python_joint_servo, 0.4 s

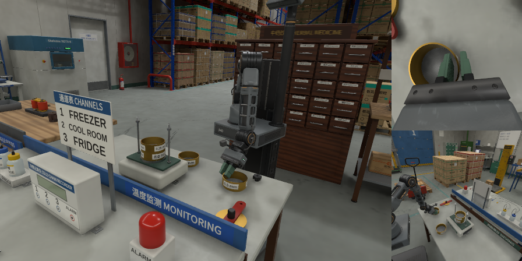R joints -40 47 122 -131 36 -12, 463 225 43, 69 0 -72, 0 -100 0, 18. Torso joints 513. Base. Camera 1231 817 546, -67 -68 -31, -72 69 3
arm.servo_j([-0.690, 0.827, 2.124, -2.288, 0.624, -0.206])
arm.gripper.move(0.018)
torso.move(0.513)
base.move(0.000, 0.000, 0.000)

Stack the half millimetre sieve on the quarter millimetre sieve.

arm.servo_j([-0.691, 0.826, 2.126, -2.289, 0.626, -0.204])
arm.gripper.move(0.000)
base.move(0.000, 0.000, 0.001)
